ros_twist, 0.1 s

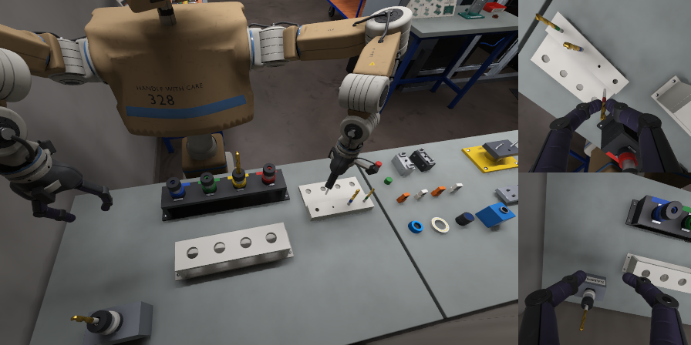R 417 -209 291, 0 0 -100, -21 98 0, 50, tips 0 -34 146, 0 33 147. L 367 396 162, 0 0 -100, 72 -69 0, 1, tips 0 8 146, 0 -10 146. Base. Camera 702 96 738, -58 13 -81, 19 98 2

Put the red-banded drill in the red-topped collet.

right_twist: {linear: {x: 0.000, y: 0.000, z: 0.000}, angular: {x: 0.00, y: 0.00, z: 0.00}}
right_gripper: {position: 0.050}
right_thumb: {thumb_x: 0.000, thumb_y: 0.000, thumb_z: 0.000}
right_index: {index_x: 0.000, index_y: 0.000, index_z: 0.000}
left_twist: {linear: {x: -0.076, y: -0.148, z: 0.086}, angular: {x: 0.09, y: 0.04, z: 0.54}}
left_gripper: {position: 0.000}
left_thumb: {thumb_x: 0.000, thumb_y: 0.000, thumb_z: 0.000}
left_index: {index_x: 0.000, index_y: 0.000, index_z: 0.000}
cmd_vel: {linear: {x: 0.000, y: 0.000}, angular: {z: 0.00}}
